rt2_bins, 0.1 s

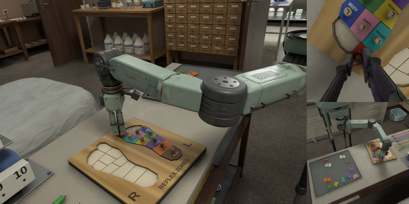R 755 250 46, 0 0 -100, -44 90 0, 20. Base. Camera 313 778 503, 43 -77 -47, -89 -46 -7

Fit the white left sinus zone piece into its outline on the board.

0 128 128 131 128 128 128 202 128 128 128
